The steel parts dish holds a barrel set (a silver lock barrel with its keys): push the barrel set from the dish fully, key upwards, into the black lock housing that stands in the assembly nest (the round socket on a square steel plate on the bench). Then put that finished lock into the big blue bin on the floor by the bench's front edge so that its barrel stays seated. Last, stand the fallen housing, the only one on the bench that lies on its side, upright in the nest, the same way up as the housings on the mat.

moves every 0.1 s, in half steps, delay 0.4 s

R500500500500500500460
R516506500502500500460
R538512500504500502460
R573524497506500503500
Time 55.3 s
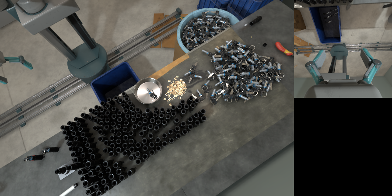C570 R358615318500600500415500448096e350568339

R601534496510498505460
R621540494512498505467
R631544495512498505500
R635544496512500503500
R635544496512500503500
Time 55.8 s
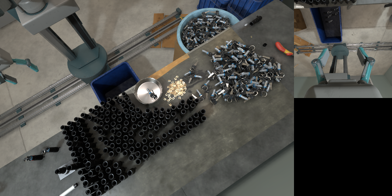C570 R363617317499600502415500448081e355569338

R635544496512500503500
R633544494512498505500
R633544496512498505500
R635544496512498503500
R635546496512500503500
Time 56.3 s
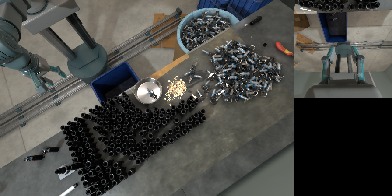C570 R393626316495599511415501447048e380576331

R635544496512500503500
R635544496512500503500
R633544496512500503500
R633546496512498503500
R633546494510498503500
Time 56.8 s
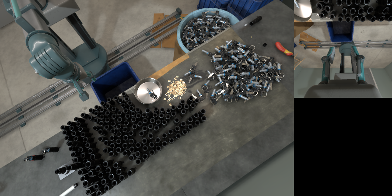C570 R418635315492598518415503447048e408585324

R633546494510500503500
R633550496510500501500
R629556495510500501500
R625566497512498503500
R611580495512498505500
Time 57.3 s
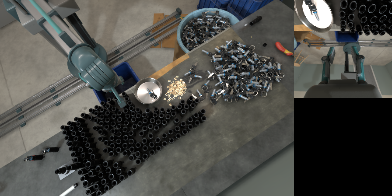C570 R449645314488596527416505446048e436593317

R597596498513498507500
R577600498514500505500
R557592498512500505500
R536564500
R518536500
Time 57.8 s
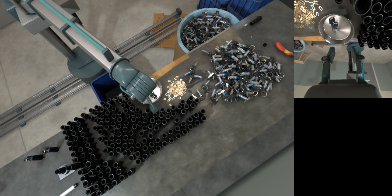C570 R474659313485593535416506446048e463606311

hold
R502504500500500500500
hold
R500500500
R498504500
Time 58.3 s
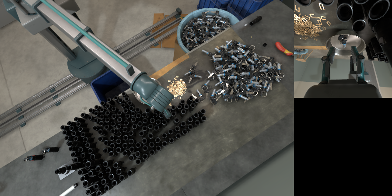C570 R484673312482590540416507446048e476622306

R498526502495500493500
R498550504491500487500
R497560506
R498554504
R500536500
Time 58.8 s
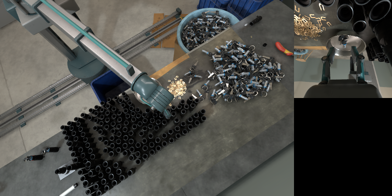C570 R484674312482590540416507446048e476623306

R500522500
hold
hold
R500500500498502500460
R500500500500502500460
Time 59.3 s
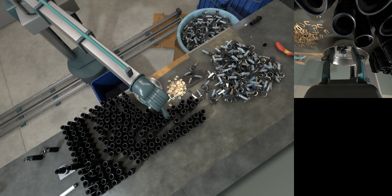C570 R484684313487592537416510446048e473630309

R500500500500500500460
R500500500500500500460
R500500500500500500462
hold
R500494500
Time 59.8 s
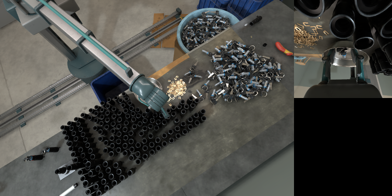C570 R484685313487592537416510447041e472631309

R496468502
R493440505
R491418507
R491418507
R493442505
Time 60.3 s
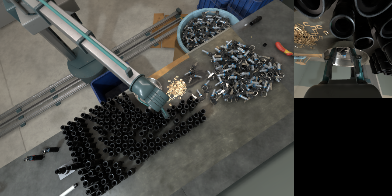C570 R484684313487592537416510446037e472631309

hold
R500490500
hold
hold
R500496500
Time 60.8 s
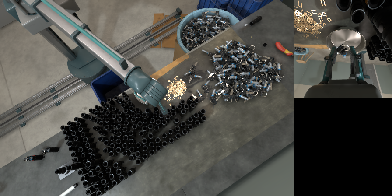C570 R482670314488592536416510447037e471619310

R496476502496500498500
R493450505492500497500
R485416507488502495500
R478394502485504492500
R456392481477504490500
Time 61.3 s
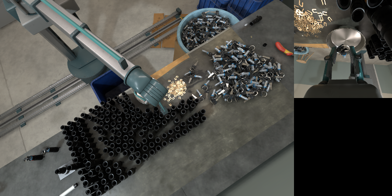C570 R482669314487592537416510446037e471618310

R434408459471506487500
R414438437469506487500
R403464424467506485500
R396482415467506487500
R395488411467506487500
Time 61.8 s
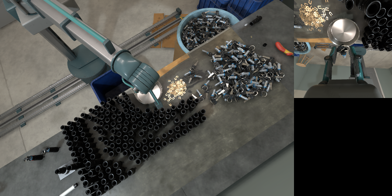C570 R477651313493596526416508447037e465601315

R395492409467506487500
R395494409467506485500
R395494411467506485500
R395492411467506487500
R395490411467506487500
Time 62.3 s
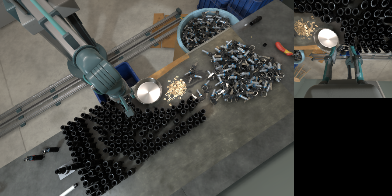C570 R457644297504600504414505449037e441592314

R395490411467506487500
R395490411467506487500
R395492411467506487500
R395492411467506487500
R395492411467506485500
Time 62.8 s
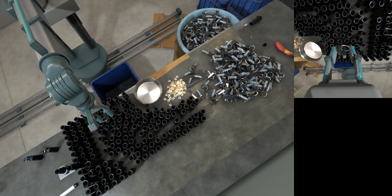C570 R435643278514597480412503452037e415592310

R395490411467506485500
R395490411467506485500
R395490411467506487500
R395490411467506487500
R395490411467508487500
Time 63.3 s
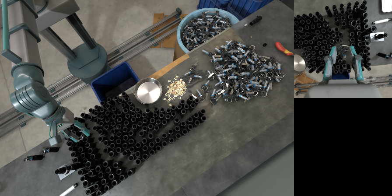C570 R413641260522588458410501455037e391595306

R394492413465508484500
R394500413465508484500
R398514417465506484500
R419548431467506487500
R443580452469506487500
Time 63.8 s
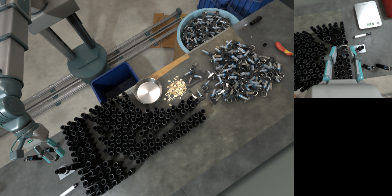C570 R391639241528573438409501459037e368600300

R468594475475506489500
R485584490483504492500
R496556500
hold
hold
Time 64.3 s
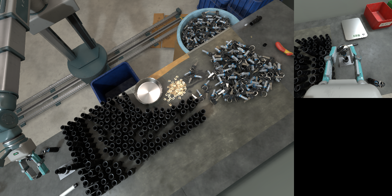C570 R374645227532556423407501463037e350615295

R500502500
hold
hold
R502508498498500500500
R502516498
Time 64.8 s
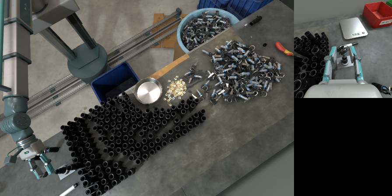C570 R372656226532548419407501464037e348628296

R502524498
R500526498
R500528500
R500528500
R500532500
R500536500
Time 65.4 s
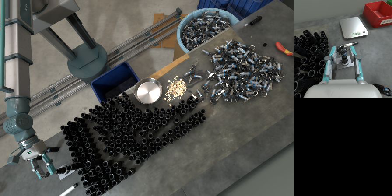C570 R373659225532548418407501464037e348630296

R500538500
R500536500
R500526500
hold
hold
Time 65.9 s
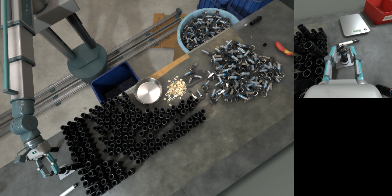C570 R373666225532548418407501464037e348636296

hold
R500508500502500500522
hold
hold
hold
hold
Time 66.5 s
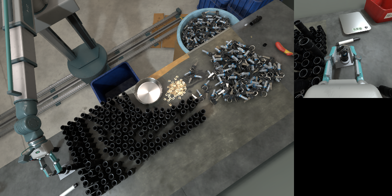C570 R373669226532547418407502464036e348640296

R500498500
R500500500502500502500
R500500498508502503500
R500502498517502506500
R500504496529504511500
R500506496537506514500
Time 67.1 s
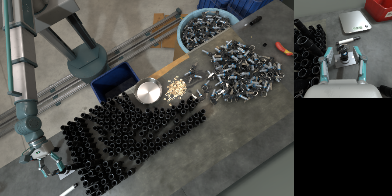C570 R373670225532548418407502464058e348640296

R500506496543508516500
R500506496545510515500
R498506496547514513500
R498504496545520511500
R498506496542526506500
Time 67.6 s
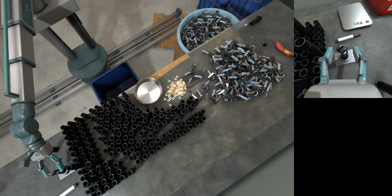C570 R373671225528560425406502466058e350635292

R500506496536532504500
R500506498532536499500
R500506498528540497500
R498506498524542496500
R500506498521544494500
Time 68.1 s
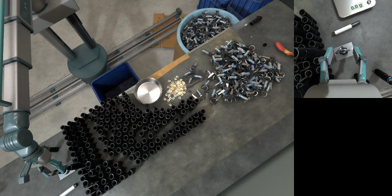C570 R373672224515583446403503478058e357625279

R500504498519546494500
R500504500519546494500
R500504498519546494500
R500504498519546496500
R500504498519546496500
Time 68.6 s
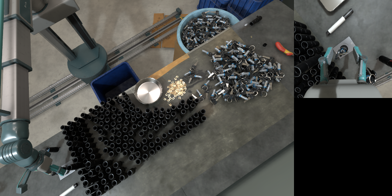C570 R373673224504592461401507507058e363621270

R500504498519544496500
R500506500519544494500
R500506498519544494500
R500506498519546494500
R500504498519546494500
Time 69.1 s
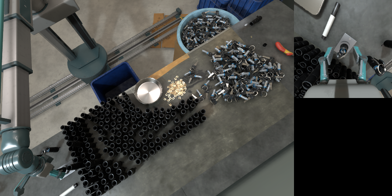C570 R373674224497596473409508540058e367620263

R500506500519546494500
R500510500517546492500
R502520500515546491500
R502528500513542489500
R502524500509530491500
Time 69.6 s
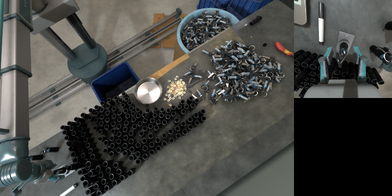C570 R373675223494599488427504568058e368619254

R500514500505516494500
hold
R500502500500502500460
R500502500500500500460
R500502500500500500460
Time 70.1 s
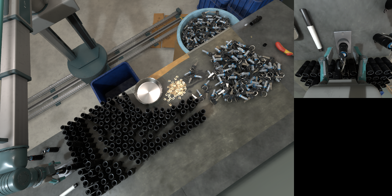C570 R373679223499600500452500588058e366622248

R500500500
R500500500500500500460
R500500500500500500463
hold
hold
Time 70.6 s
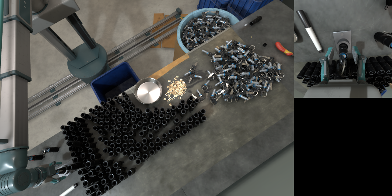C570 R373680223500600500454500589049e366623247

hold
hold
R500474500
R500446502
R501410512500496500500
R503392528500488500500
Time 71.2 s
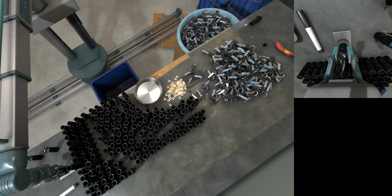C570 R373680223500600500454500589024e366623247

R508406563500476500500
R510432596500464500500
R512464620500456500500
R513482628500452500500
R514492632500450500500
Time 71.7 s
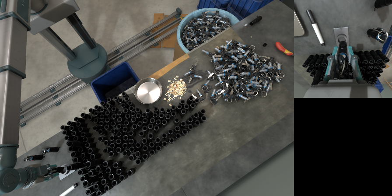C570 R373668225500600500452500588024e366612249

R514498632500450500500
R514498632500450500500
R515498630502450500500
R513496630502450500500
R515496630502450500500
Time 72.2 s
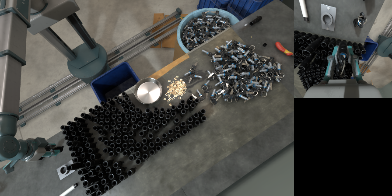C570 R376659248500600500428500570024e368604272

R513496630500452500500
R513498630500452500500
R514504632500452500500
R516512632502450500500
R519530631502452500500
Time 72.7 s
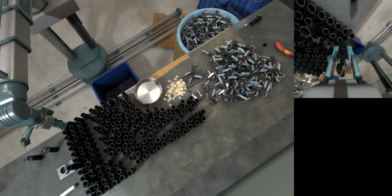C570 R379658278500600500407500536024e370604298

R519550625502454500500
R521576611500460500500
R521596593500466500500
R521614571500476500500
R521626550500484498500
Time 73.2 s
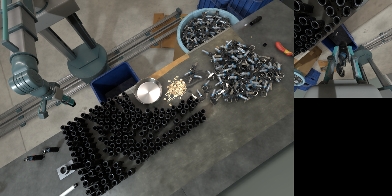C570 R383661305500600500400500502024e371606325

R521634532
R520638520500496500500
R519640514
R519640510
R517640508
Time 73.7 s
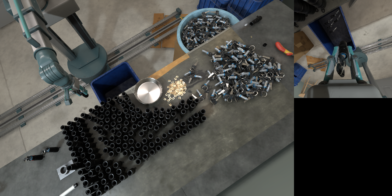C570 R387683322500600500402500482024e374623343

R517638508
R519640508500500498500
R519640510
R519640508
R519640508
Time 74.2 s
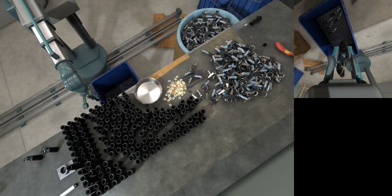C570 R391713324499600500402499481024e378648345

R517640508
R517640510
R517640510
R517640508
R515640508
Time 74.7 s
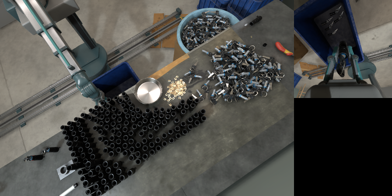C570 R395742326500600500402500480024e382674346

R514640505
R510640505
R508642503
R506642503
R504642502
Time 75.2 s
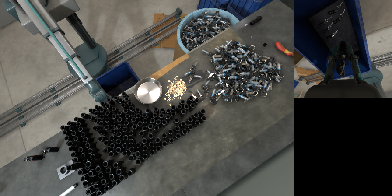C570 R399772328500600500402500481024e386700346

R502642502
R500642500
R500642500
R500642500
R500642502
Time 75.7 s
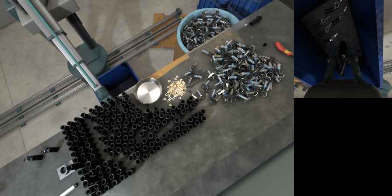C570 R400802328500600500402500480024e388727345

R500640500
R500640500
R500638500
R500622500
R500598502
